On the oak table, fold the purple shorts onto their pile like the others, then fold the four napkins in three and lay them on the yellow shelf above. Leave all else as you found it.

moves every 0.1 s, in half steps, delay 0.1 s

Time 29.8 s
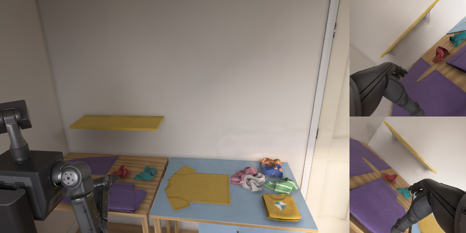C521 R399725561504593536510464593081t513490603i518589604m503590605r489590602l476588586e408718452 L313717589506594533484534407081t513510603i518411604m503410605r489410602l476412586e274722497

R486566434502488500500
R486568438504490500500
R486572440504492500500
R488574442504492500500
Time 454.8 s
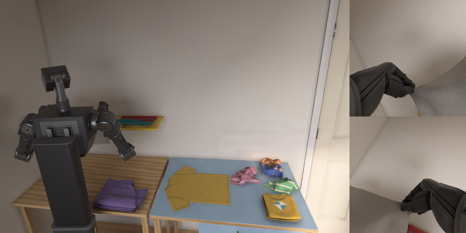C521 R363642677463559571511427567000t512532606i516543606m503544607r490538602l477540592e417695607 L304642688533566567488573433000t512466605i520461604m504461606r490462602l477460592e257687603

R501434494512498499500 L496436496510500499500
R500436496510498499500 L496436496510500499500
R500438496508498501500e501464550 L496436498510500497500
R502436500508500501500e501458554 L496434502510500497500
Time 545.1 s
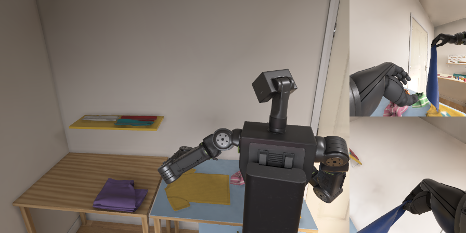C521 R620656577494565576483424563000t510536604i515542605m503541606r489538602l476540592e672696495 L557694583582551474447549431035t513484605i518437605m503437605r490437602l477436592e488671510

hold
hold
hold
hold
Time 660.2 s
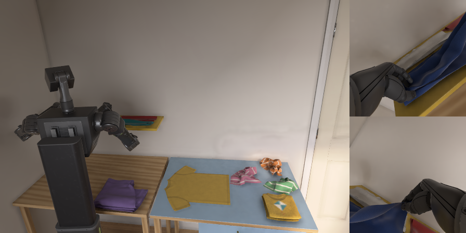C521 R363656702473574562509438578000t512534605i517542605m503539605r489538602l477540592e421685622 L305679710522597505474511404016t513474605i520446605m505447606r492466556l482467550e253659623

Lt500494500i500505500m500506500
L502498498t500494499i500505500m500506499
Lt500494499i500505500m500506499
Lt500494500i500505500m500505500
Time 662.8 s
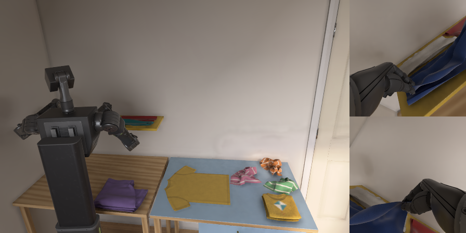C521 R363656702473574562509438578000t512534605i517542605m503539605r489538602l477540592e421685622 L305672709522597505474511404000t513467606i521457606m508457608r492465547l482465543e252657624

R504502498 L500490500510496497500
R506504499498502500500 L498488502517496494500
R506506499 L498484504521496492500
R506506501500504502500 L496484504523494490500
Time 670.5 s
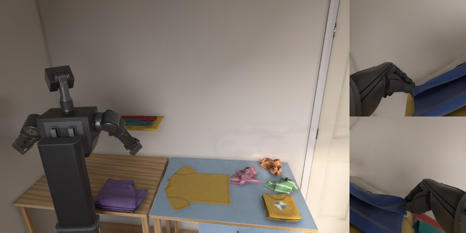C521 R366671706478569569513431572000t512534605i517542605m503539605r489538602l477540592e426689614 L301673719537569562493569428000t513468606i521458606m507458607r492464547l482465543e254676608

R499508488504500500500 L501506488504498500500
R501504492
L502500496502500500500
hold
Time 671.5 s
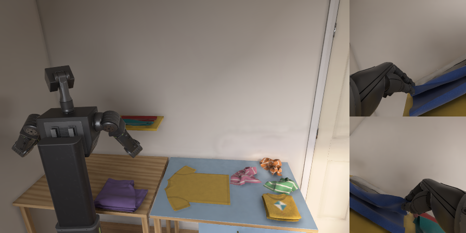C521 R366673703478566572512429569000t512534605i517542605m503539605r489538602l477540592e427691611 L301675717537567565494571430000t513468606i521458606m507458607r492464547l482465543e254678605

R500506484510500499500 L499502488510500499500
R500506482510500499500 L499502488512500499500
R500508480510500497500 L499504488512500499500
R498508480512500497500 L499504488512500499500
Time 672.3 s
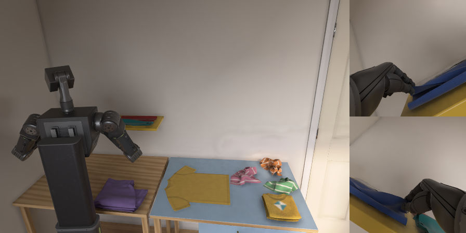C521 R365676698479557579510421560000t512534605i517542605m503539605r489538602l477540592e427695603 L300676715537558572495579439000t513468606i521458605m507458607r492464547l482465543e256683600

L503500494504500500500
hold
hold
hold
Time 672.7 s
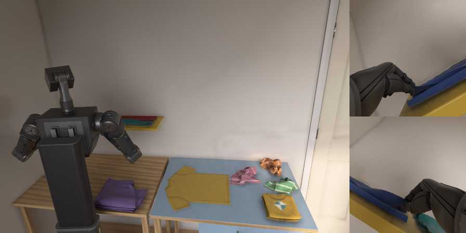C521 R365676697479555581510419558000t512534605i517542605m503539605r489538602l477540592e427696601 L300676714537556574495581441000t513468606i521458605m507458607r492464547l482465543e257683599

L500498498t501478493i497507497m497509495
L500498500t500491497i499498500m498499497r500500501l501501502
L500496500t500509499i501488501m499488498r500501505l501501505
Lt500512498i501485500m500485499r500502508l500501506
L500496496t500514498i500485499m500486500
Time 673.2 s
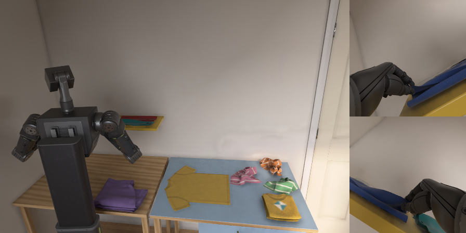C521 R365676697479555581510419558000t512534605i517542605m503539605r489538602l477540592e427696601 L300676714537556574495581442002t512468606i520454606m506454605r492465549l482466545e256683599

L501494494t500507499i499493499m500493500l500501502
L499494492498500500500l500500501
L497494492496500500500l500500501
L491496489492500501500
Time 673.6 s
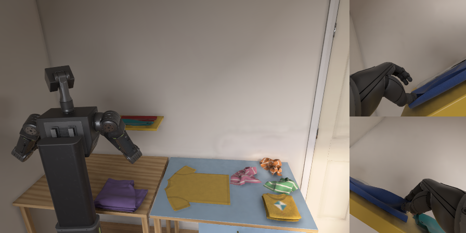C521 R365676697479555581510419558000t512534605i517542605m503539605r489538602l477540592e427696601 L300676714537556574495581441027t512480604i520441605m506441605r492466555l482467550e256683599

L487494485490500501500m500501500
L484492478488500503500
L480488476486500503500
L480482474482500502500
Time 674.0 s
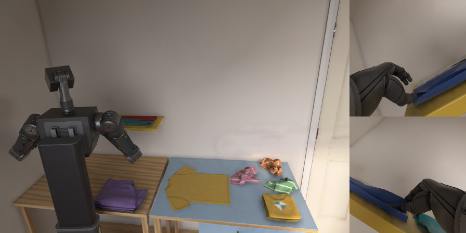C521 R365676697479555581510419558000t512534605i517542605m503539605r489538602l477540592e427696601 L297675712537560571495577437027t513480604i520441605m506441605r492466555l482467550e253681598

L482478474480500502500
L486472479478500502500e461452504
L492466481478500502500e465450511
L495466487482500502500
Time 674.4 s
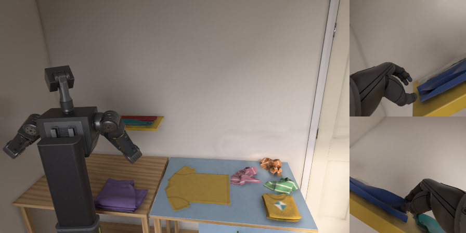C521 R365676697479555581510419558000t512534605i517542605m503539605r489538602l477540592e427696601 L294672708536568563494569428026t513480604i520441605m506442605r492466555l482467550e246674596

L499468490486500501500
L501478494492500501500
hold
hold
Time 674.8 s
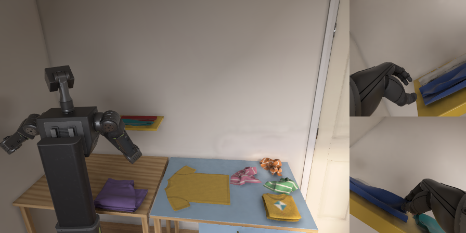C521 R365676697479555581510419558000t512534605i517542605m503539605r489538602l477540592e427696601 L293667706536574556494562422026t513480604i520441605m506442605r492466555l482467550e242668598

hold
hold
R502500496502500500500 L508496497498500500500
R503500494504500500500 L516496498496500502500
R503502490508500499500 L524496496494500503500
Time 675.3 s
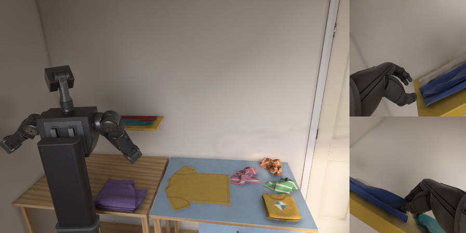C521 R365676697479555581510419558000t512534605i517542605m503539605r489538602l477540592e427696601 L293667706536575556494561421026t513480604i520441605m506442605r492466555l482467550e242668599

R501502488510500499500 L532496497494498503500
R501502488510500499500e501504488 L534494497492498503500
R501502488510500499500e503504490 L536494498492498503500
R503502488512500497500 L536494498492498503500
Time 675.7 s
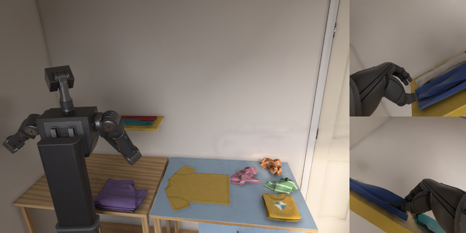C521 R365677696480551584509416554000t512534605i517542605m503539605r489538602l477540592e426697599 L297667706534578553493558419026t513480604i520441605m506442605r492466555l482467550e245669602

R501504488512500497500 L536494498492498503500
R503504488512500499500 L536494498491498505500
R501502488510500499500 L537494496491500505500
R503502490510500499500 L530494497494500503500
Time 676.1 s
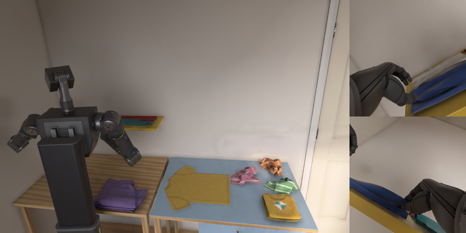C521 R365677694480545587508412547000t512534605i517542605m503539605r489538602l477540592e427698596 L304666706531582548493553415026t513480604i520441605m506442605r492466555l482467550e248671607

L524496496494500501500
R503500494 L514496497
R502498496502500500500
hold
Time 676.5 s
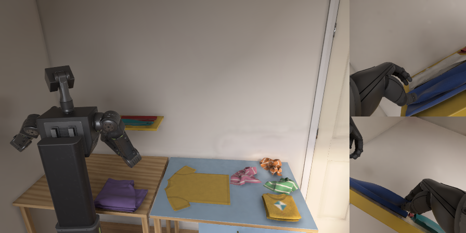C521 R365678694480542589508410544000t512534605i517542605m503539605r489538602l477540592e426699594 L308666706530584546493550414026t513480604i520441605m506442605r492466555l482467550e251671610

hold
hold
Lt505515500i498503500m498503500
Lt505511502m498503501
Lt504514500m498503500
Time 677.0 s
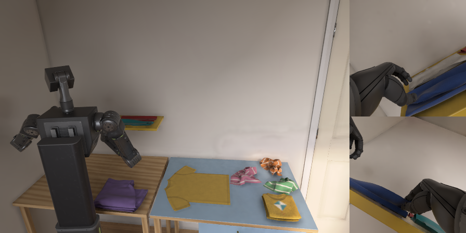C521 R365677694480541589508410543000t512534605i517542605m503539605r489538602l477540592e426699594 L308665706530584545492550414029t514483605i520442605m505442605r492466555l482467550e251671610

Lt504513499i499503500m499503500
Lt504514498i500503500m500504500
Lt504510499i500503500m500504500
Lt503508499i500503500m500503500
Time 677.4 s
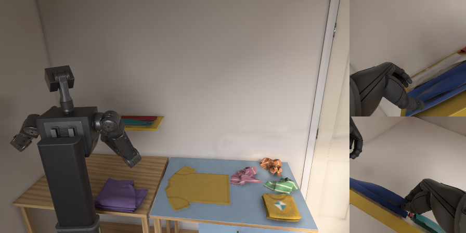C521 R365677694480541589508410543000t512534605i517542605m503539605r489538602l477540592e426699594 L308665706530584545492550414043t520502604i518446605m503447606r492466555l482467550e251671610

Lt503508498i500503500
Lt504509497
Lt504509497
Lt504508497
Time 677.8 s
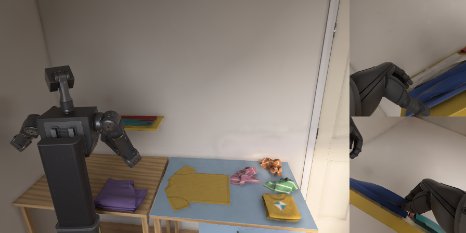C521 R365677694480541589508410543000t512534605i517542605m503539605r489538602l477540592e426699594 L308666706530584545492550414051t524512602i518449605m503450606r492466555l482467550e251671610

Lt505506496
Lt507504497
Lt510503496
L508500497500500502500t512501497
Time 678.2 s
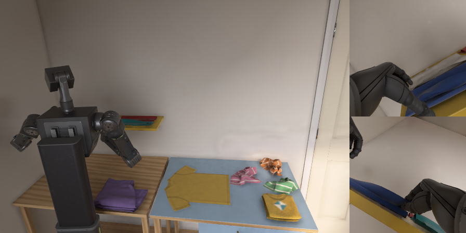C521 R365677694480541589508410543000t512534605i517542605m503539605r489538602l477540592e426699594 L308665706530584545492550414058t531520598i518450605m503450606r492466555l482467550e251671610

L516500498500502504500t507500498
L526502499497504506500
L534502499497504508500t504501498
L538504500495506508500t503501499
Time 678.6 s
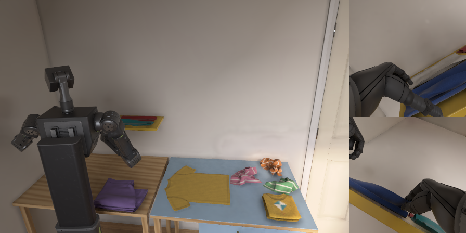C521 R365677693480541589508410543000t512534605i517542605m503539605r489538602l477540592e426699594 L310666706529584545491549413059t541521595i518450605m503450606r492466555l482467550e252671611

L540504498495506508500t503500499
L540504498495506510500t505500498
L540502498495506510500t505502497
L540502500495506508500
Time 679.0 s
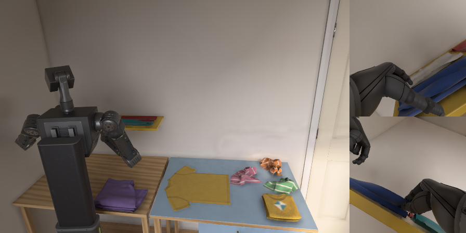C521 R365677694480541589508410543000t512534605i517542605m503539605r489538602l477540592e426699594 L316667706527587541486546412058t546521594i518450605m503450606r492466555l482467550e256672616

L540504500495506508500t504500498
L538504500497506508500t506500497
L538504498497506508500
L538504498497506508500t504500498
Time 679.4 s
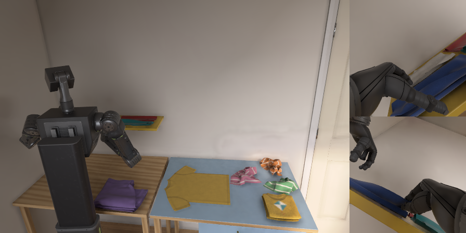C521 R365677694480541589508410543000t512534605i517542605m503539605r489538602l477540592e426699594 L323668706523590538480543412059t552521591i518450605m503450606r492466555l482467550e260671620

L540504498495506508500t504499498
L540502500495506510500t505499498
L540502500495506510500t504499498
L538504500495506510500t504500498
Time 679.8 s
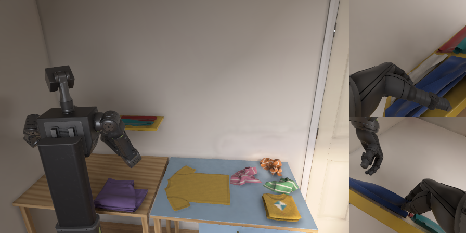C521 R365677694480541589508410543000t512534605i517542605m503539605r489538602l477540592e426699594 L329669706521591535476540412058t557520589i518450605m503450606r492466555l482467550e265671624

L538504498495506508500t504501497
L532502497497506506500
L524500498498504504500t505502495
L514500497t506501495
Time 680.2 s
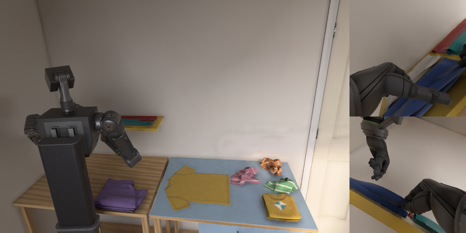C521 R365677694480541589508410543000t512534605i517542605m503539605r489538602l477540592e426699594 L336670707517593532470535411055t563517587i518450605m503450606r492466555l482467550e270670628

L508500497500502502500
Lt504500497
L500498498t505500495
Lt505500495
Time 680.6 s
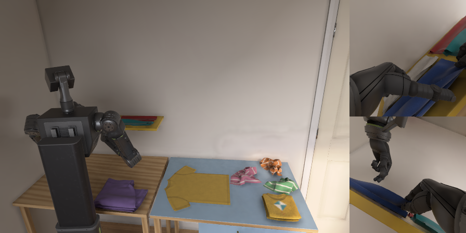C521 R366677694480541589508410543000t512534605i517542605m503539605r489538602l477540592e426699594 L338670707516594531468534412055t569517583i518450605m503450606r492466555l482467550e271670629

Lt504500496
hold
Lt502499498
Lt503499497
